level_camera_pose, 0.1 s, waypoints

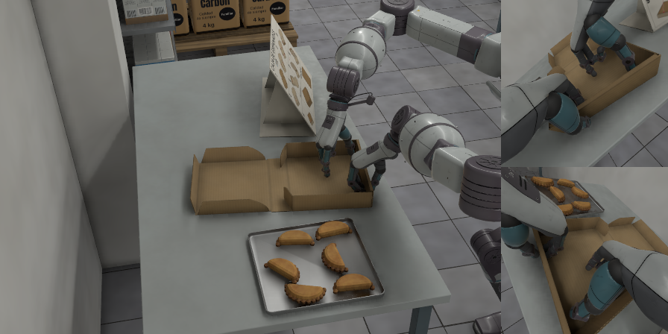R 220 1161 1569, 24 97 5, -72 21 -67, 64, tips 22 -2 153, 21 112 155, 9 54 93. L 295 1171 1456, 6 100 -1, 100 -6 -3, 7, tips 22 -46 152, 30 -75 155, 6 -73 155. Base. Camera 1195, -3 60 80, 100 5 0
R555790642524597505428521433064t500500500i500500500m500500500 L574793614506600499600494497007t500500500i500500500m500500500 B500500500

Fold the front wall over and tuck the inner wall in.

R555792641525597507432523430068i501506499 L575794614507600499600493501000t501496499i500502499m500502499
